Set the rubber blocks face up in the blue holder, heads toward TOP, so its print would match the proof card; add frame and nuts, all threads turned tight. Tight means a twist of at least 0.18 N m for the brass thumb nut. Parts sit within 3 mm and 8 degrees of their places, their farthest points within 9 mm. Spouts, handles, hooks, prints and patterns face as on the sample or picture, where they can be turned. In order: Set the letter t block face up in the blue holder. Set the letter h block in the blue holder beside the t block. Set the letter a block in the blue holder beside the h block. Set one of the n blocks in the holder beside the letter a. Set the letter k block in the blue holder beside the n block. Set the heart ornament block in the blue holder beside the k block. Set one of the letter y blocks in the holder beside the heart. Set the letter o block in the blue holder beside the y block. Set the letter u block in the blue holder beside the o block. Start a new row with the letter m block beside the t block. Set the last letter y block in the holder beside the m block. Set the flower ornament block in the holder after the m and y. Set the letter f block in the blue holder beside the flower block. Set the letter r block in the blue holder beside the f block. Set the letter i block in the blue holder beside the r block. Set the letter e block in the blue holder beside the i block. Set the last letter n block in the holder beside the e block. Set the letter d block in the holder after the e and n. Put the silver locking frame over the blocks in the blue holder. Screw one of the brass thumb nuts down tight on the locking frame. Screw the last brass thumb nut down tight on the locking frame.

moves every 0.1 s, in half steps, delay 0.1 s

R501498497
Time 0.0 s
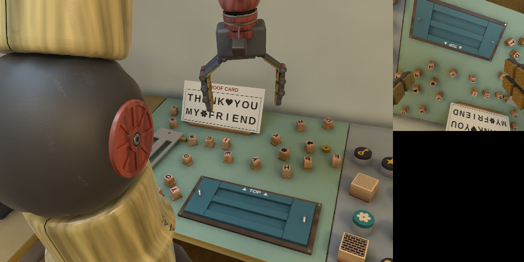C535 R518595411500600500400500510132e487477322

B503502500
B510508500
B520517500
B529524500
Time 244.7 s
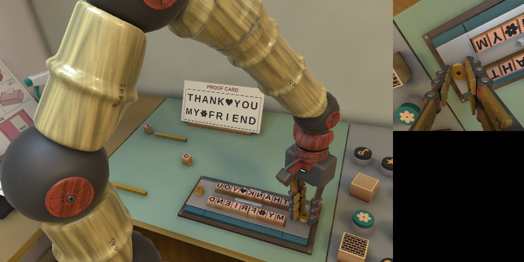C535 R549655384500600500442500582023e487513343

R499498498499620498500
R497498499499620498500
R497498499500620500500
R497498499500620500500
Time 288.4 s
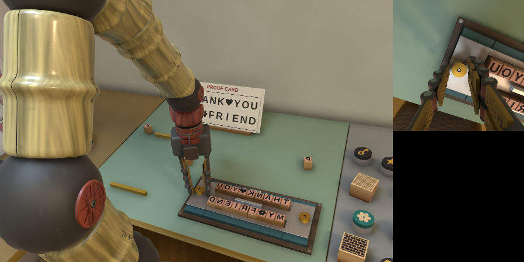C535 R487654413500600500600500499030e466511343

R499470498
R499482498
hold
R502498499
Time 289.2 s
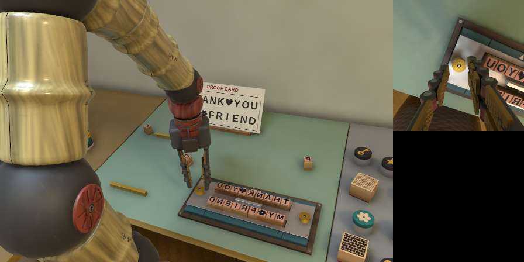C535 R487649413500600500600500500030e465509339

R529450501500488500540
R543448504500480500540
R552448504500472500540
R554450504500470500540
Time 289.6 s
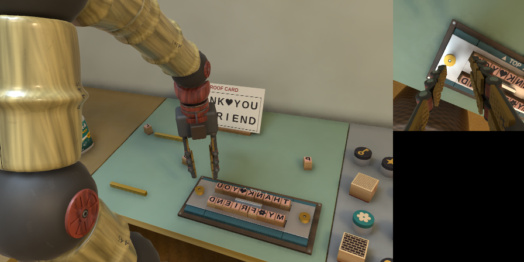C535 R493640414500600500599500510042e465508335

R554450504500470500540
R552450504500470500540
R545456503499474498536
R535466501499478498500
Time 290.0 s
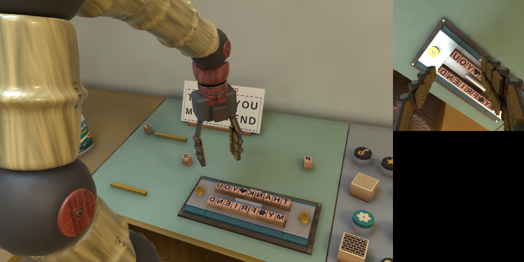C535 R504630415499600500595501531078e465507334

R520480500499486498500
R508490499
hold
hold
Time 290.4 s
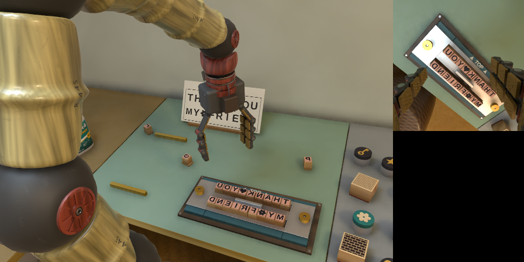C535 R507627415500600500592500539100e465507334

hold
hold
hold
hold
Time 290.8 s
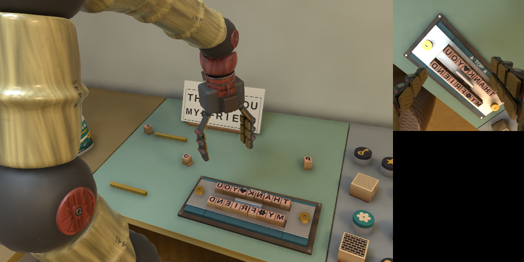C535 R507627415500600500592500539100e465507334

hold
hold
hold
hold
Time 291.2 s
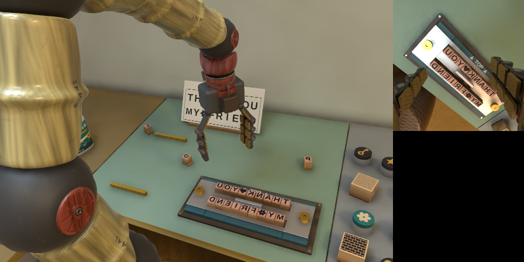C535 R507627415500600500592500539100e465507334

done
